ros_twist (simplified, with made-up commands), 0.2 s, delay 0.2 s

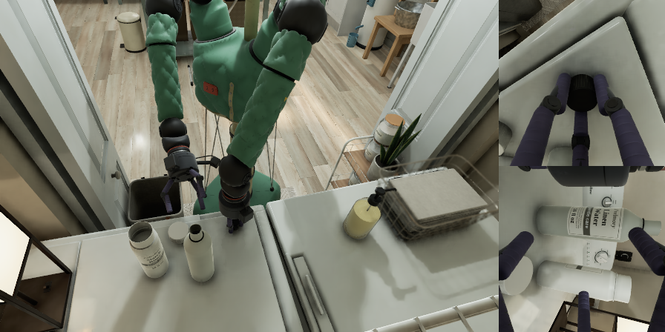R 640 243 123, 59 75 -28, -24 50 83, 102. L 568 327 13, 0 1 -100, -65 76 0, 30. Camera 930 556 754, -59 -31 -75, -53 85 6

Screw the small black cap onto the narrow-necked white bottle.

right_twist: {linear: {x: 0.050, y: 0.062, z: -0.019}, angular: {x: 0.00, y: 0.00, z: 0.00}}
right_gripper: {position: 0.102}
left_twist: {linear: {x: 0.001, y: 0.001, z: 0.051}, angular: {x: 0.00, y: 0.00, z: 0.00}}
left_gripper: {position: 0.000}
